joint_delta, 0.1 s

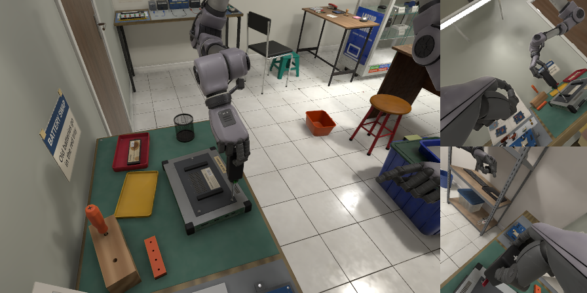R joints -21 20 122 27 -64 -10, 363 -300 243, -1 2 -100, 94 34 0, 34, tips 28 18 124, 22 69 126, 5 65 125, -12 43 56, -28 40 50. L joints 36 1 41 81 -89 -103, 533 37 243, 0 -68 -73, 0 73 -68, 0, tips 33 -78 95, 26 -110 121, 5 -40 64, -11 -38 59, -27 -36 55. Torso joints 713. Base. Camera 827 -394 688, -75 9 -66, 12 99 0

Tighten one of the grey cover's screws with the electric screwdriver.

R501506504504492501485t497543483i498476491m500484492r500500500l500500500 L502500496500501497500t500500500i500499500m500500500r500500500l500500500 B500500500
